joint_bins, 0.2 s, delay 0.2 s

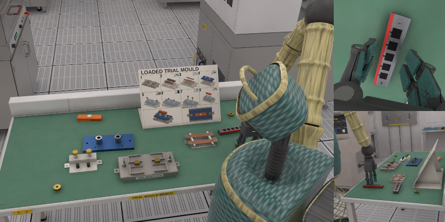R joints 166 30 -35 140 -55 -18 -134, 380 -491 50, 0 1 -100, 56 83 1, 52. Torso joints 614. Base. Camera -223 731 1122, 56 -61 -56, -73 -69 3

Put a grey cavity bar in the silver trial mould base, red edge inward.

128 128 128 128 128 128 128 119 128 128 128 128
